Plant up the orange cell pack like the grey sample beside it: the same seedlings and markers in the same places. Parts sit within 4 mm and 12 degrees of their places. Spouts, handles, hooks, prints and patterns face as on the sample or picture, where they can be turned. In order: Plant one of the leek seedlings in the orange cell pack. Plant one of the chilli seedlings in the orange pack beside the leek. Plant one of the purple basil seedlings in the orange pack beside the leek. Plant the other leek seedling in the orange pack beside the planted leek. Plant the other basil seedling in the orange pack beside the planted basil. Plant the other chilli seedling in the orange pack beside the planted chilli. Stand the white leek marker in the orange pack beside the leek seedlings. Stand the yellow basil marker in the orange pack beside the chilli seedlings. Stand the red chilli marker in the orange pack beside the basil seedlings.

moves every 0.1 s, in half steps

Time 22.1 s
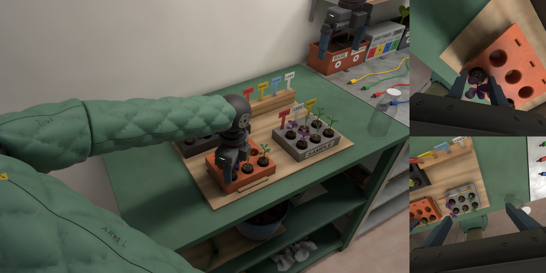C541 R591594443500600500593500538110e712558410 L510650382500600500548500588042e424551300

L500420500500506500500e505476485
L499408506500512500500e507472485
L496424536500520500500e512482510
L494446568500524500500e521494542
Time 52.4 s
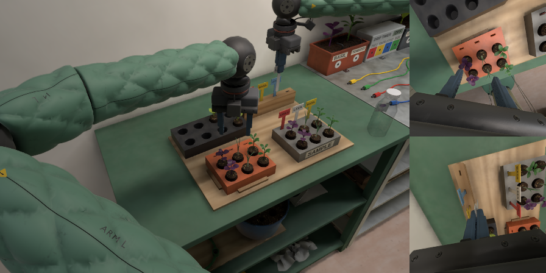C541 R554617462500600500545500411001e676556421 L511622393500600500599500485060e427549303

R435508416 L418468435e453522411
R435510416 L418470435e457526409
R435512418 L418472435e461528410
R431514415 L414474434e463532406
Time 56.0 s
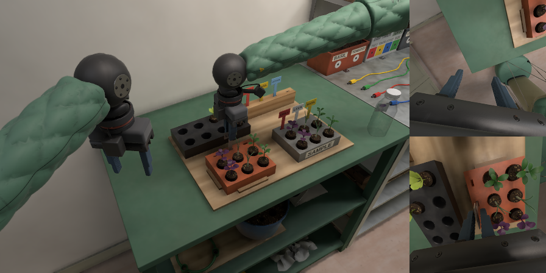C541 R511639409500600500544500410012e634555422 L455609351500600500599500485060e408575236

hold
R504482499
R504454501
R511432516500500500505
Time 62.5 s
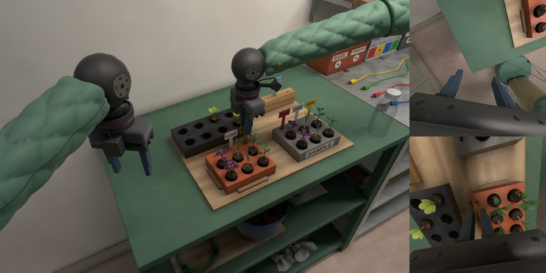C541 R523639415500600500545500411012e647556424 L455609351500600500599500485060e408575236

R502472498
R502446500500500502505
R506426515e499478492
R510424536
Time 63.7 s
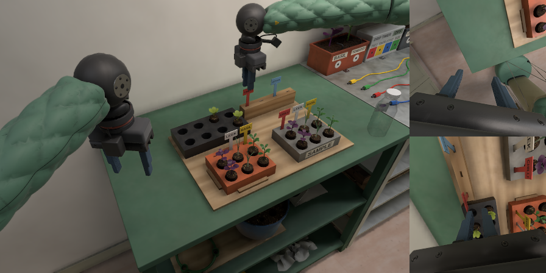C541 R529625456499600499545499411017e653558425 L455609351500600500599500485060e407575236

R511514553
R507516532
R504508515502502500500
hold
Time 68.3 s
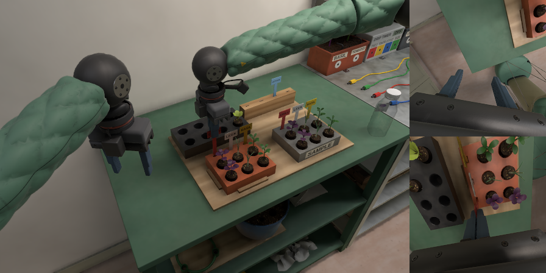C541 R499632403500600500544500410001e623552419 L455609351500600500599500485060e407575236

R502532498
R502528498
R502518498
R502508498
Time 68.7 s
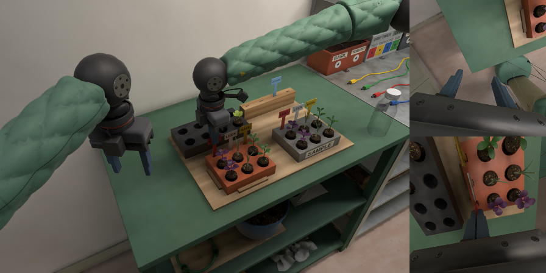C541 R499638403500600500544500410001e622555420 L455609351500600500599500485060e407575236

R502500498500500502512
hold
hold
hold
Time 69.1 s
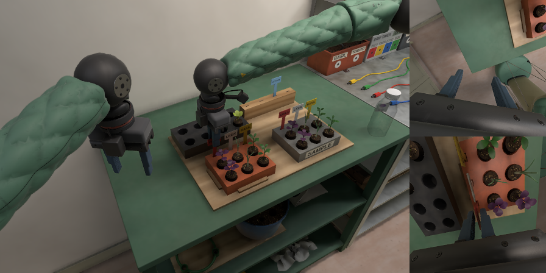C541 R499639403499600500544500410012e622556420 L455609351500600500599500485060e407575236

R504484499
R506458499
R511430504502500500540e504470489
R523410508502500500540
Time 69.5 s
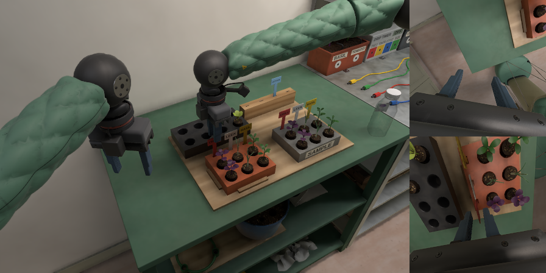C541 R500632403499600500544500410034e624552419 L455609351500600500599500485060e407575236

R531406511500500500526
R530418513
R526438513
R521462508
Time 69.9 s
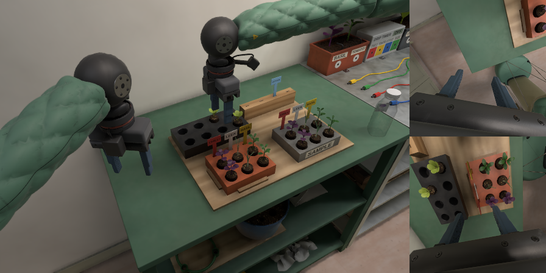C541 R505615406499600500544500410060e631545418 L456609351500600500599500485060e407575236

R515480505
hold
hold
hold
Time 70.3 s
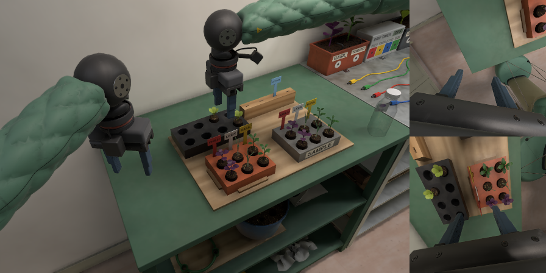C541 R507613407499600500544500410060e633544417 L455609351500600500599500485060e407575236

hold
hold
hold
hold
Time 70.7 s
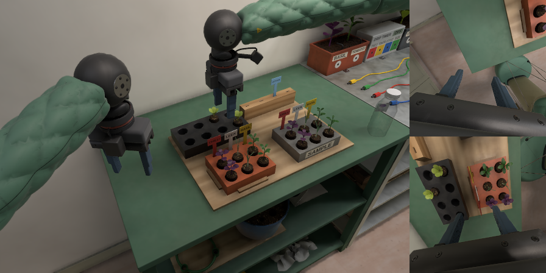C541 R507613407499600500544500410060e633544417 L455609351500600500599500485060e407575236

hold
hold
hold
hold
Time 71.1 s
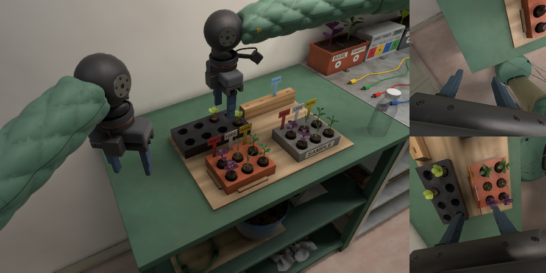C541 R507613407499600500544500410060e633544417 L455609351500600500599500485060e407575236

done
